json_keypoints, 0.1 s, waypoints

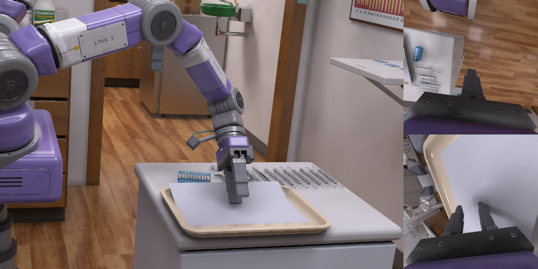R 533 -139 812, 0 -65 -76, 0 76 -65, 35. L 424 279 1018, 0 0 -100, 0 100 0, 0. Camera 40 -1381 1308, 29 92 -26, 96 -28 9
{"right": {"points": [533.7, -60.9, 903.5, 533.4, -159.9, 830.2, 533.5, -117.7, 794.2]}, "left": {"points": [424.2, 278.2, 1137.7, 424.3, 288.6, 1017.7, 424.3, 268.6, 1017.7]}}

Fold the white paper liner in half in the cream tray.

{"right": {"points": [534.8, -44.1, 922.8, 534.3, -143.2, 849.5, 534.3, -100.0, 812.9]}, "left": {"points": [424.8, 278.5, 1137.7, 424.7, 288.6, 1017.7, 424.7, 268.4, 1017.7]}}
